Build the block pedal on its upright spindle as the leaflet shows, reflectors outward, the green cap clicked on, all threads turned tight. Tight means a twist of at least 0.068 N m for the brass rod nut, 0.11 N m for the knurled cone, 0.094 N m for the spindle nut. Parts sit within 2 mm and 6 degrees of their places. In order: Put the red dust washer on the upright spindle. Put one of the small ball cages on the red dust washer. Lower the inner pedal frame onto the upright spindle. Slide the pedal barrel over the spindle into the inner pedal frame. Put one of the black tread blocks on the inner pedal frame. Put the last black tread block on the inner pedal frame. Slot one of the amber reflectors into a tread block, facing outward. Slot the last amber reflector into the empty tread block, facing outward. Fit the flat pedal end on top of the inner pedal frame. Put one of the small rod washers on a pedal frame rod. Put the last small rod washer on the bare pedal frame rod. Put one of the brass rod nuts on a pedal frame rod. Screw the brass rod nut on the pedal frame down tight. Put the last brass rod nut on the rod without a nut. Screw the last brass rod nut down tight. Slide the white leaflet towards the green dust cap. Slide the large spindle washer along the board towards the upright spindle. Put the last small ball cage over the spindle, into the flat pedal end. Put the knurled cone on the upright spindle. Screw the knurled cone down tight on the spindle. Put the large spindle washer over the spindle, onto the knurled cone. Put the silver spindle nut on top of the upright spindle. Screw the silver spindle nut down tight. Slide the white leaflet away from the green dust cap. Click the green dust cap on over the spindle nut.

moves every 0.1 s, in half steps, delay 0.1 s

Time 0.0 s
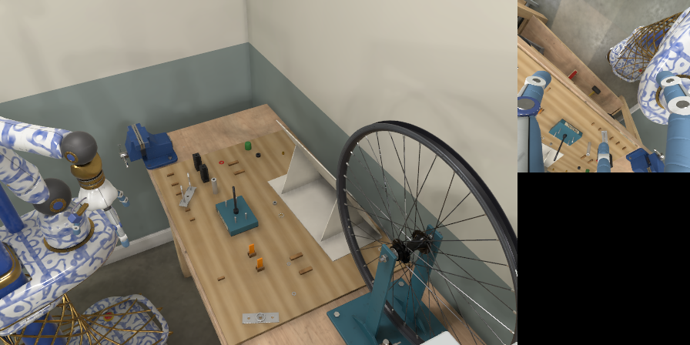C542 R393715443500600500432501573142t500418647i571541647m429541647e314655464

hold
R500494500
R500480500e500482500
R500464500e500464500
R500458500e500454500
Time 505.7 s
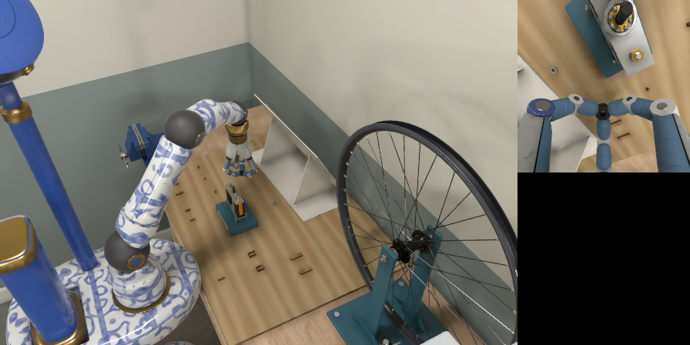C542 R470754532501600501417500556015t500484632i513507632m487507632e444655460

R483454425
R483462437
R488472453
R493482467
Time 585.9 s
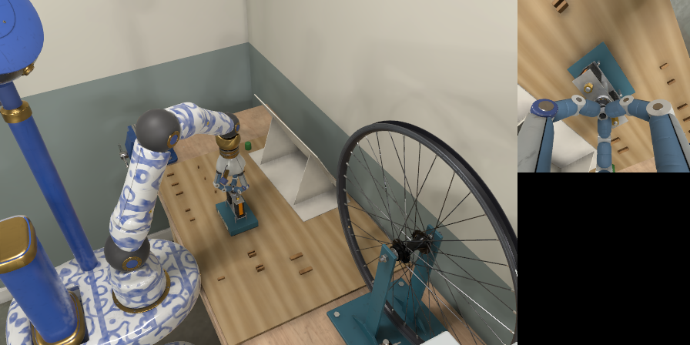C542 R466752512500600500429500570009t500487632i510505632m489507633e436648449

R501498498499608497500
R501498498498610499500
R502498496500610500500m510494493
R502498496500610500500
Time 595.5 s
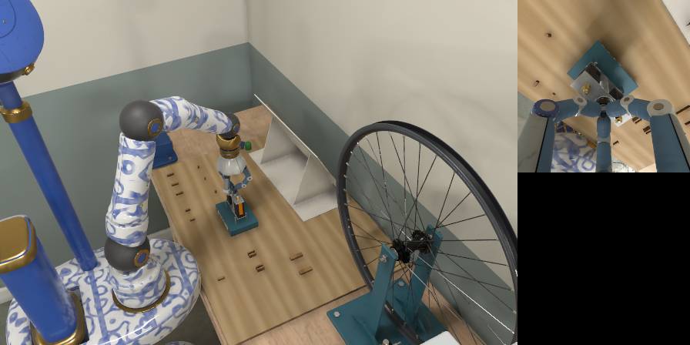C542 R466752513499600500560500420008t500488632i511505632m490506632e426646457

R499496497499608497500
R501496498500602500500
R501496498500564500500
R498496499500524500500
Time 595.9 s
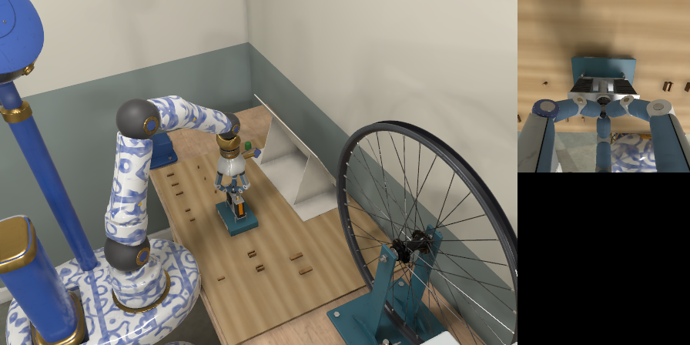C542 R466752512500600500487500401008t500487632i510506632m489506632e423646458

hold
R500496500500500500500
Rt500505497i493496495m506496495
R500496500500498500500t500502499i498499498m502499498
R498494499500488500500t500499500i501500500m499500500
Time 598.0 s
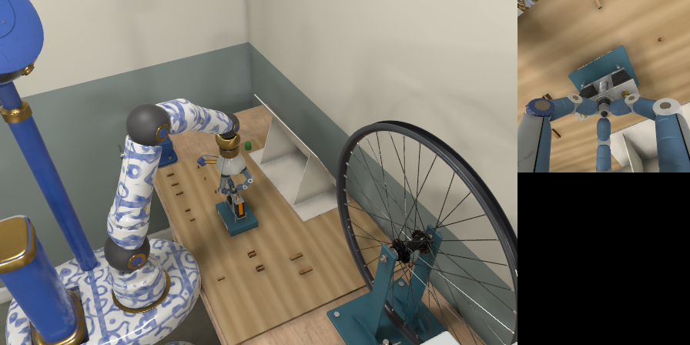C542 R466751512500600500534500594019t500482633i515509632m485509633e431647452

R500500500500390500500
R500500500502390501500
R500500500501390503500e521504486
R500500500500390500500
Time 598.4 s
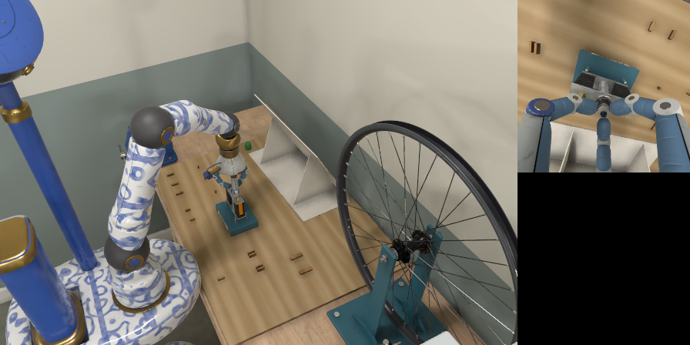C542 R466751512500600500456500590019t500482633i515509632m485509633e434647450

R500500500500392500500
R498500499500392500500
R500500500500390500500
R500500500501390503500
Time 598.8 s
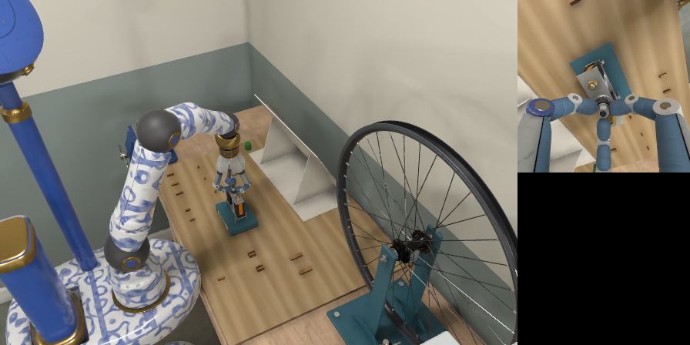C542 R466751512500600500409500541019t500482633i515509632m485509633e437648449

R500500500501390503500
R501500498500398500500
R500500500500436500500
R500500500500476500500
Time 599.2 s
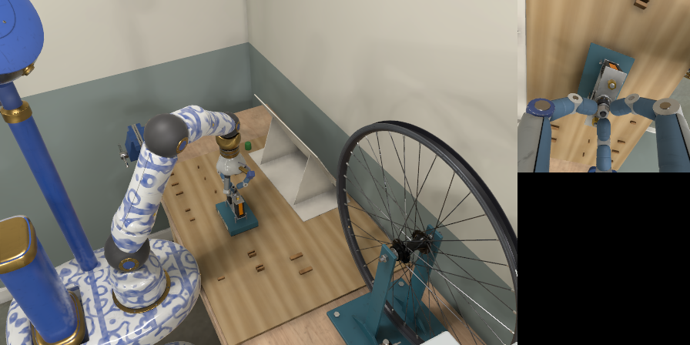C542 R466751512500600499406500465019t500482633i515509632m485509633e442649446

hold
hold
R500498500500504500500t500503500i498499501m503499500
R500500500500506500500t500506500i496498501m504497500
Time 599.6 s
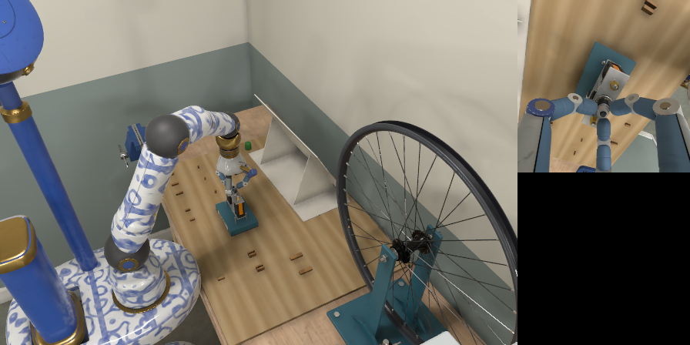C542 R466751512500600499407500464019t500482633i515509632m485509633e442649446

R498500499500508500500i496498500m504497500
R498500499500514500500t500505500i495497500m504497500
R500500500500548500500t500499500i495497500m501500500
R500500500500586500500t500503498i497498498m504498498
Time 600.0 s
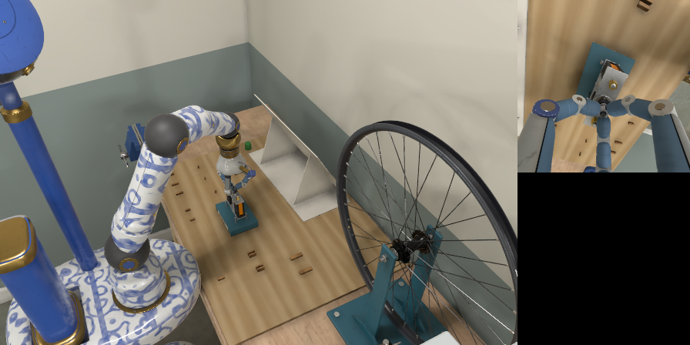C542 R466751512500600500404500473010t500487634i511506633m489506633e441649446

R500500500501606498500t500509493i490494491m511494491
R500500500499610497500t500514490i484491485m517490485
R500498500498608499500t500515489i482490483m518489483
R500498500500608500500t500514490i483490485
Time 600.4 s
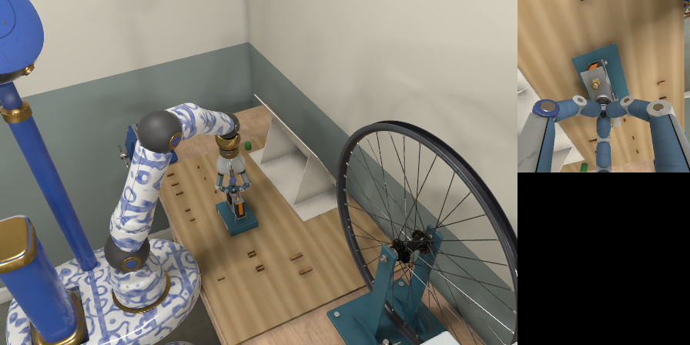C542 R466752512500600499416500555008t500488632i509506632m489506632e437648449

R500496500500610500500
R500496500500610500500
R500496500498610499500
R501496498499610497500
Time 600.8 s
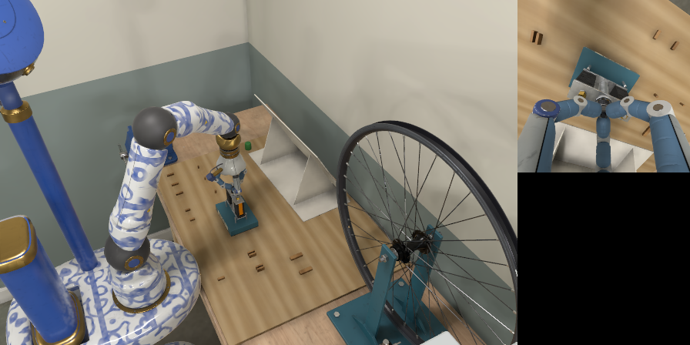C542 R466752513499600500471500596008t500488632i509506632m489506632e434647451

R501496498501608498500
R501496498500608500500
R501496498500610500500
R501496498498610499500
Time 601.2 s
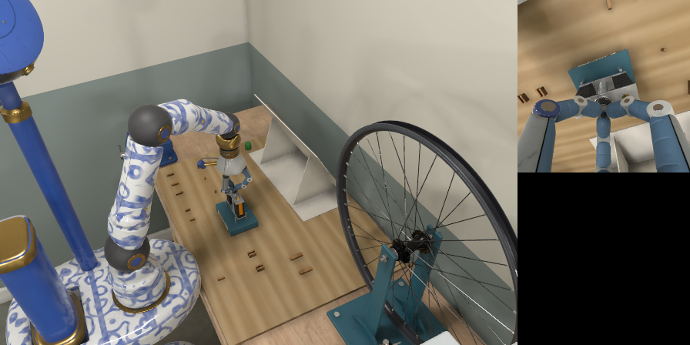C542 R466752513500600500557500582008t500488632i509507632m489506632e431647453

R499496497498608499500
R499496497500604500500i484488484
R499496497501588498500
R499496497501568498500
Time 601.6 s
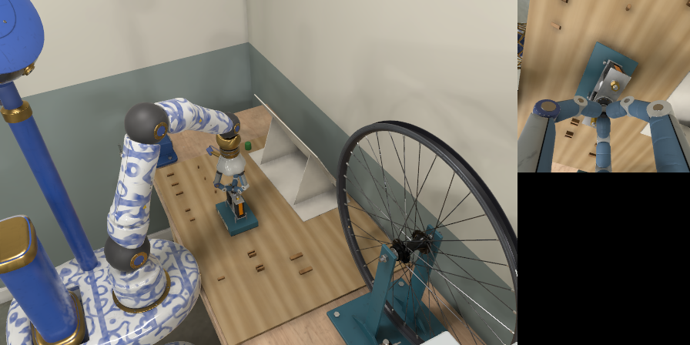C542 R466752513500600500597500523008t500488632i509507632m489506632e428646454

R499496497500556500500
R499496497500554500500
R499496497498554499500
R499496497498554499500
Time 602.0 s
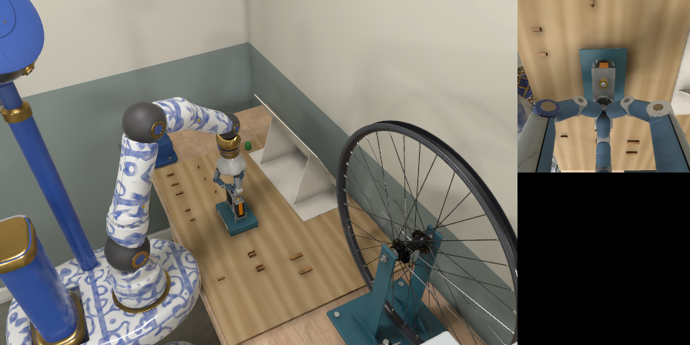C542 R466752513500600500599500487008t500488632i510506632m489506632e428646455

R499496497500554500500
R499496497500554500500
R499496497500554500500
R499496497500554500500
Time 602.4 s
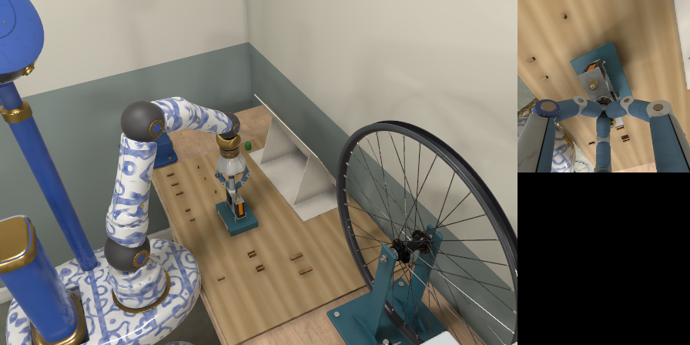C542 R466752513500600500584500445008t500488632i509506632m489506632e426646456

R499496497500554500500
R499496497500554500500
R498496499498554499500
R498496499498554499500
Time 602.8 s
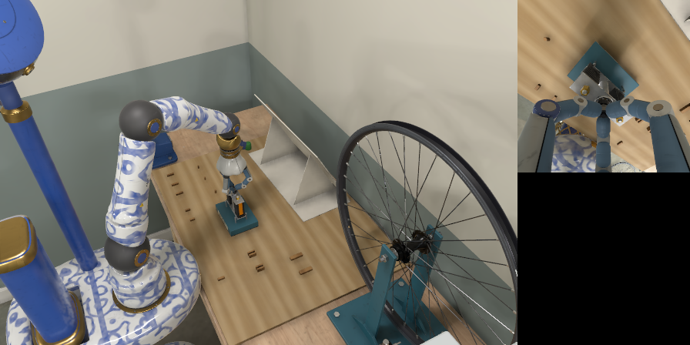C542 R466752513499600500560500420008t500488632i509506632m489506632e425646457

R498496499500554500500
R499496497501554498500
R498496499501552498500
R498496499500552500500
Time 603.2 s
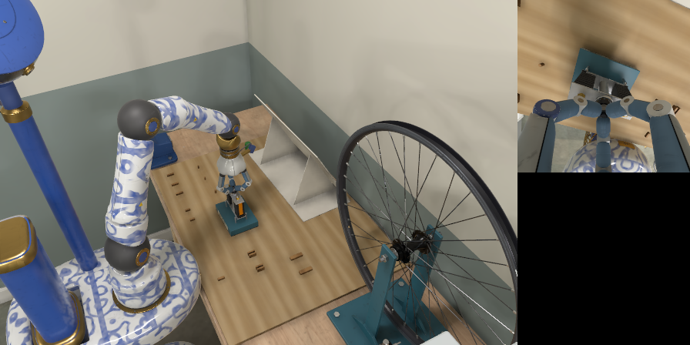C542 R466752513500600500519500402008t500488632i510506632m489506632e424646458

R498496499500554500500
R498496499498552499500
R498496499500532500500
hold
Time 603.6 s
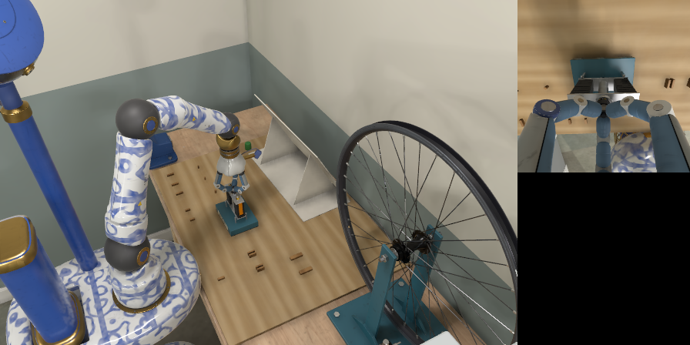C542 R466752513500600500486500401008t500488632i510506632m489506632e423646458

R498496499500502500500
hold
hold
R498494499500496500500t500510493i487490488m515493488
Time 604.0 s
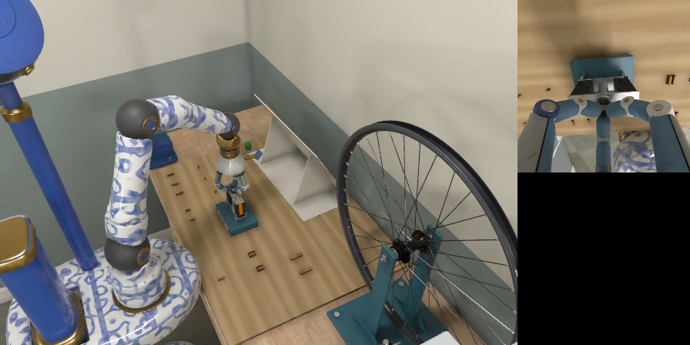C542 R466752513500600500484500401008t500488632i510506632m489506632e423646458

R498494499500486500500t500503498i495496497m506497497
R498494499500450500500t500499500i501500500m499500500
R498496499500414500500t500499500i501501500m499501500
R500498500500398500500t500498500i502501500m498501500
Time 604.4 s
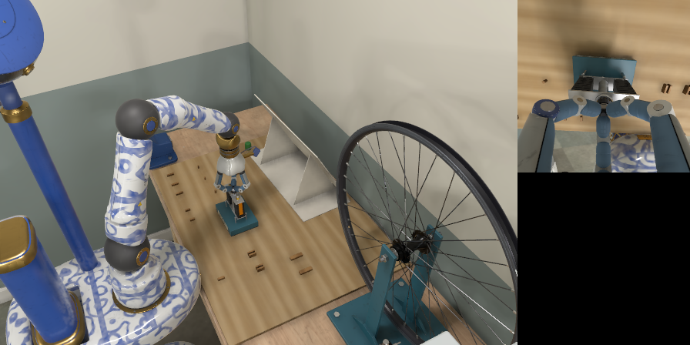C542 R466751512500600500509500400009t500487633i510507633m489505633e423646458

R500500500500394500500t500498499i502501499m498502500
R500500500499394502500t500496499i503501499m496502500
R501500498499392502500i503501500m497502500
R500500500501394503500t500498500i502501500
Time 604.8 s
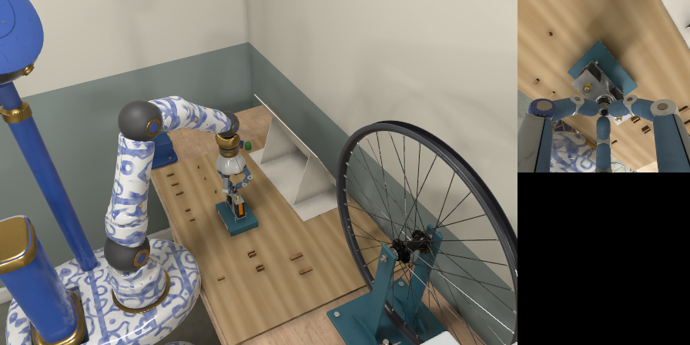C542 R466751512500600499582500443017t500483632i513508632m485508632e426646456

R500500500502394501500
R500500500502394501500i501500500
R500500500500394500500
R501500498500394500500
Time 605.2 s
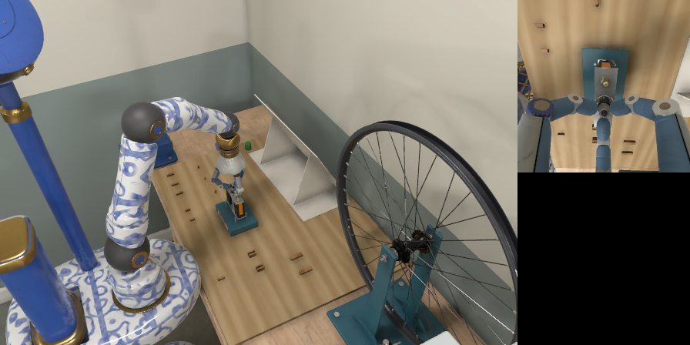C542 R466751513500600500600500507019t500483632i515509632m485508633e427646455

R501500498499394502500
R500500500499392502500
R500500500500392500500
R500498500502394501500
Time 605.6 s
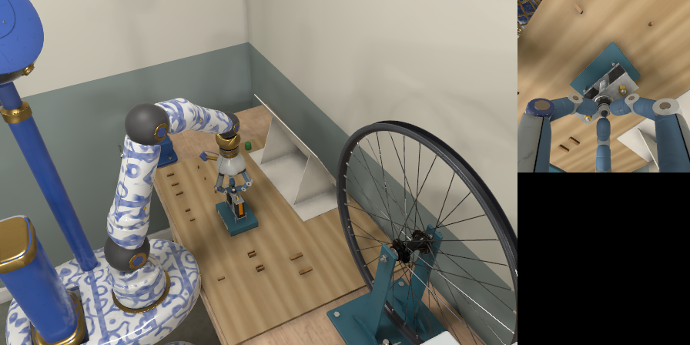C542 R466751512500600500566500575019t500483632i515509632m485508633e430646453

R500498500501402503500
R500500500499436502500
hold
hold
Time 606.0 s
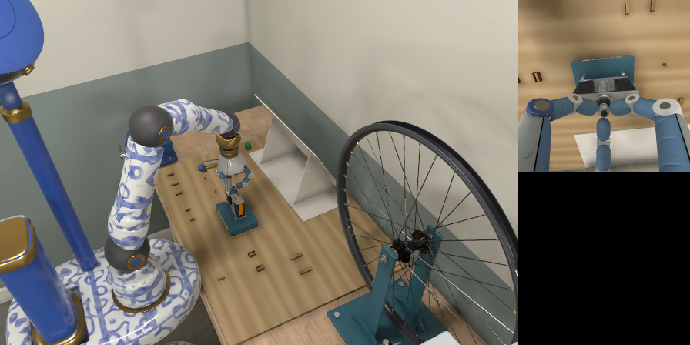C542 R466751512500600500514500599019t500483632i515509632m485508633e432647452

hold
R500500500500504500500t500503500i498499500m503499500
R500500500500506500500t500505500i496498500m505498500
R500500500500506500500
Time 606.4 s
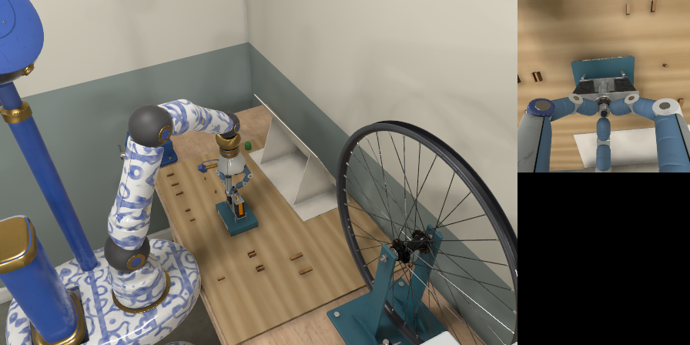C542 R466751512500600500516501599017t500484632i514508632m486508633e432647452

R500500500500510500500t500504500i496497500m504497500
R500500500500528500500t500504500i496497500m500500499
R500500500501546498500t500499500i499500500m501499499
R500500500501554498500t500504496i492496494m508495494
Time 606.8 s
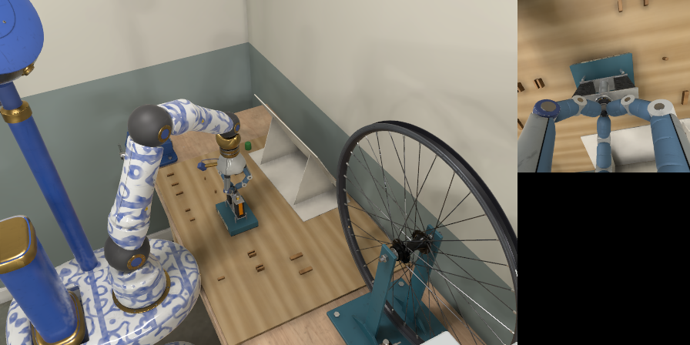C542 R466751512500600500531500595010t500488633i511506633m488507633e431647452

R500502500500556500500t500510492i486492488m516491488
R500500500500556500500t500514490i482490484m519489484
R500500500500556500500t500513491
R500500500500556500500
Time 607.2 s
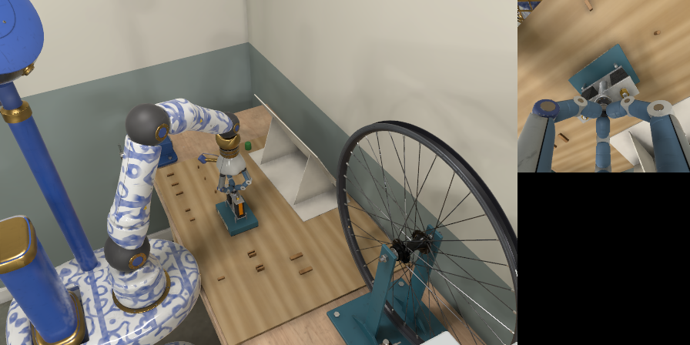C542 R466751513500600500570500572008t500489631i509507632m489505632e430646453

R500500500500556500500
R501500498500556500500
R501500498500556500500i484488484
R501500498498556499500
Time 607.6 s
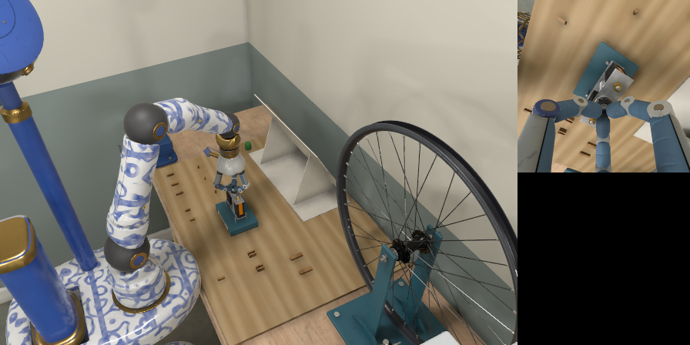C542 R466751513500600500591500542008t500489631i510507632m489506632e429646454

R500500500498556499500
R501500498500556500500t500508495i488491489m515493489
R501500498501556498500m514494490
R501500498501556498500m515494489
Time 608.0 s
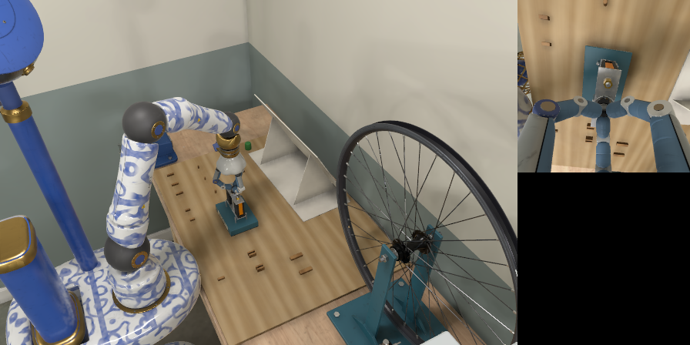C542 R466751513500600500600500497008t500488632i510506632m489506632e427646455

R500500500500556500500t500510493i485490486m516492487
R500500500500556500500t500509494i486491488m514493489
R500500500500556500500t500510492i483491485m515491487
R500500500500556500500t500512491i481490483m516490485
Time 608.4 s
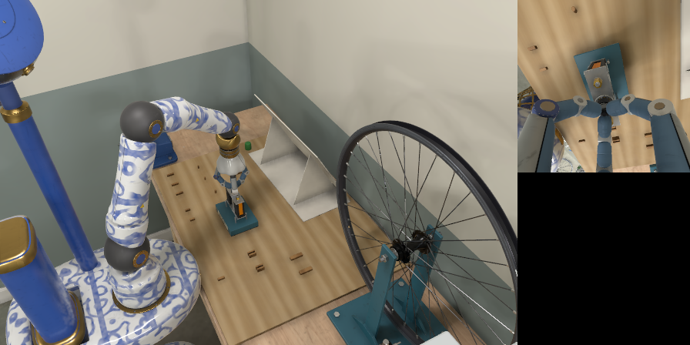C542 R466751512500600500593500462009t500488632i512505633m490507633e426646456

R500500500498554499500t500513491m517488485
R500500500498542499500i479491483
R500500500500528500500i479492482m516486484
R500500500500520500500t500511492i480494484m513487486
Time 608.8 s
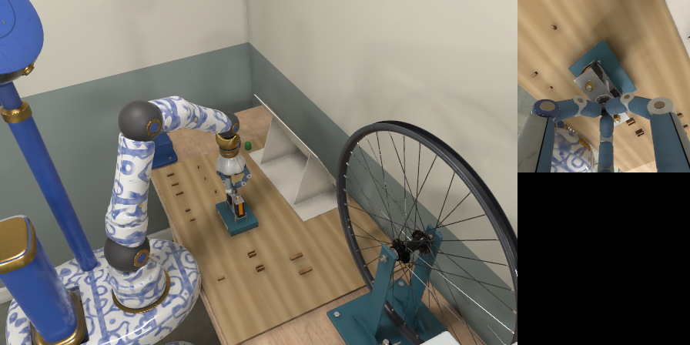C542 R466751512500600500574500432010t500488632i514503633m492509633e425646456

R500500500500518500500t500513491i478494482m515485484
R500502500500518500500
R500502500500522500500t500511492i479496484m513485486
R500500500500534500500t500509494i481497487m510486489
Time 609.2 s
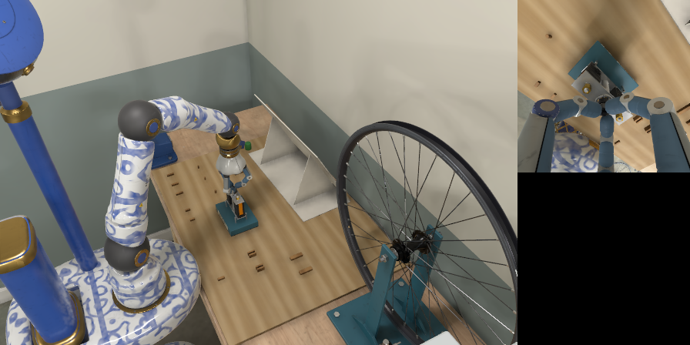C542 R466751513500600500565500424010t500488632i513503633m492510633e425646457

R500502500500548500500t500510493i480497485m511485487
R500502500500554500500t500512492i479495484m513484485
R498502499498556499500t500513491m514485484
R498502499498556499500
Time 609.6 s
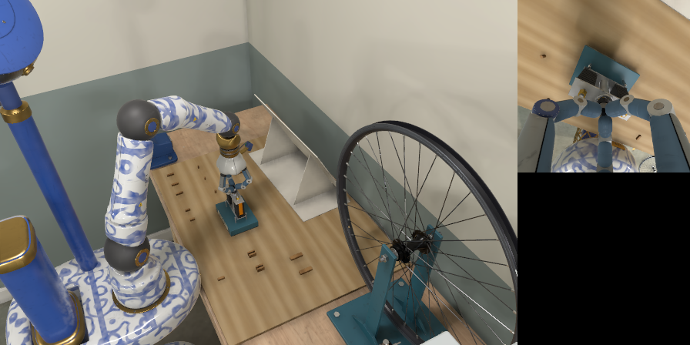C542 R466751513500600500531500405008t500488632i511505632m491507632e424646458

R498502499500554500500
R500500500500494500500i480494484m514485485
hold
hold
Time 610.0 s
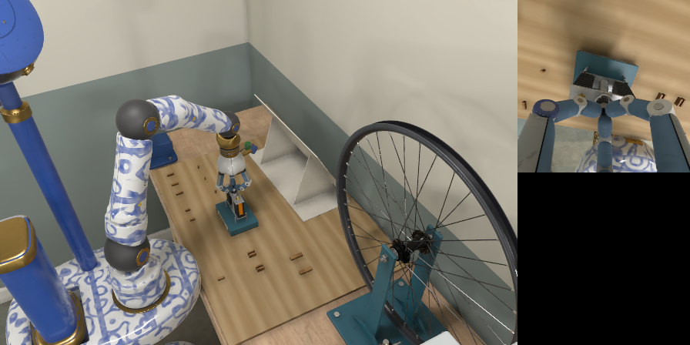C542 R466751513500600500524500403008t500488632i510505632m490507633e424646458

hold
hold
R498500499500506500500
R498500499500512500500
R498500499500510500500
